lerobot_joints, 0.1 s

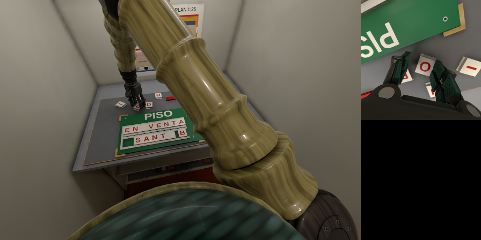R joints 126 -14 0 84 11 -43 54, 845 -73 55, -1 -1 -100, 77 64 -1, 57. Torso joints 631. Head -25 48. Camera 122 -34 648, 61 -28 -74, -42 -91 0
{"j1.pos": 126.3, "j2.pos": -14.1, "j3.pos": 0.3, "j4.pos": 83.9, "j5.pos": 11.4, "j6.pos": -42.9, "j7.pos": 53.6, "grip.pos": 51, "t1.pos": 631.1, "pan.pos": -25.0, "tilt.pos": 48.0}

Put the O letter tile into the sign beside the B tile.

{"j1.pos": 124.8, "j2.pos": -14.4, "j3.pos": -0.1, "j4.pos": 81.8, "j5.pos": 11.8, "j6.pos": -42.8, "j7.pos": 54.9, "grip.pos": 51, "t1.pos": 631.3, "pan.pos": -24.9, "tilt.pos": 48.0}
